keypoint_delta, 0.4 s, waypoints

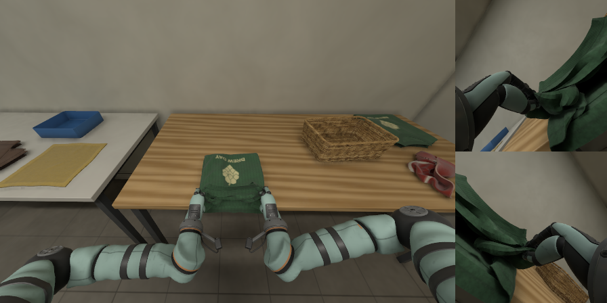R 121 471 319, 0 60 80, -1 -80 60, 1, tips 12 31 104, 19 43 106, 4 46 106. L -90 471 317, -1 60 80, 0 80 -60, 0, tips 13 -30 105, 18 -43 106, 3 -43 107. Base. Head 0 30. Camera 535, 0 64 77, 100 0 0

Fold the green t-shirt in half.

R500527492500491507500497501t505535480i496474485m501487493 L500527492500494505500494503t505464480i495527484m502514491 B500500500 E500501
